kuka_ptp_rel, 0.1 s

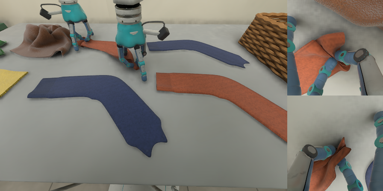R joints 81 -1 -79 56 78 -80 -54, 443 89 14, 0 -1 -100, -59 80 0, 1, tips 0 -9 122, 76 0 122, 0 5 119, -80 0 120. L joints 65 42 -61 52 76 -81 -66, 591 346 16, 0 1 -100, -5 100 1, 0, tips 0 8 120, 76 0 122, 0 -5 119, -76 0 122. Torso joints 418. Base. Head 9 52. Camera 152 11 223, 61 9 -78, 15 -99 0

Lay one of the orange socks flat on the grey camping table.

R: PTP_REL {A1 0.71, A2 0.54, A3 0.72, A4 0.93, A5 0.34, A6 -0.94, A7 0.38}
R: GRIP(0.0)
L: PTP_REL {A1 0.48, A2 0.60, A3 0.31, A4 1.34, A5 0.16, A6 -1.05, A7 0.82}
